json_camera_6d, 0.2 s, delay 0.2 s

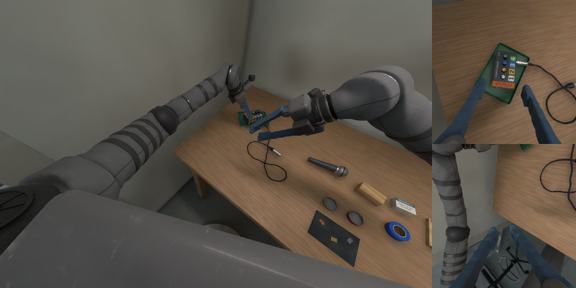R 134 -37 458, -62 23 75, 72 55 43, 27. L 167 -181 794, 46 42 78, 32 75 -58, 80. Camera 1417, 0 -59 -81
{"right": {"position": [0.134, -0.037, 0.458], "rotation": [0.316, -0.806, 0.501, 0.719, 0.548, 0.428], "gripper": 0.027}, "left": {"position": [0.167, -0.181, 0.794], "rotation": [0.827, -0.522, -0.211, 0.321, 0.745, -0.585], "gripper": 0.080}}

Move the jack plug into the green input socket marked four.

{"right": {"position": [0.134, -0.037, 0.458], "rotation": [0.316, -0.806, 0.501, 0.720, 0.547, 0.427], "gripper": 0.027}, "left": {"position": [0.153, -0.213, 0.744], "rotation": [0.827, -0.521, -0.211, 0.318, 0.744, -0.587], "gripper": 0.080}}
